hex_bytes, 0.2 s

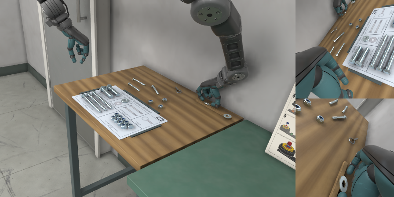R 277 563 1064, 10 99 8, -61 0 79, 25, tips 17 19 106, 17 75 108, 7 43 74, -10 40 66. L -266 439 1164, -10 100 0, -99 -10 -7, 4, tips 15 -33 124, 16 -61 126, 6 -44 74, -10 -40 66. Base. Camera 568, 3 46 89, 100 -5 0

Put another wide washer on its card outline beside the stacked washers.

80B7FF83A80E7F27FBBE7800800800800800800800800800800800800800800800800800800F40800800800800800800800800800800800800800800800
